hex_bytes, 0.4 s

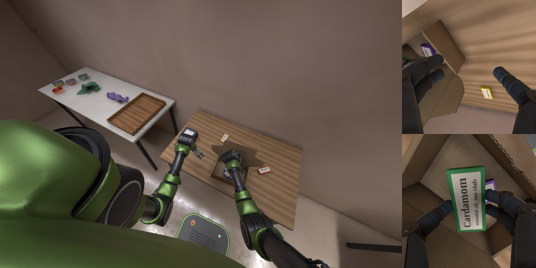R 233 899 362, 3 100 -5, -91 1 -41, 40, tips 0 -29 145, 12 28 146, -12 28 146. L -21 834 457, 44 90 -5, -51 29 81, 69, tips 0 44 145, 12 -43 146, -12 -43 146. Base. Camera 1007, 0 80 60, 100 0 0

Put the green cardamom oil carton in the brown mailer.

79A8409AD80480282FCC080080080080080080080080E80780080080080080080072E800800800800800800800800800800800800
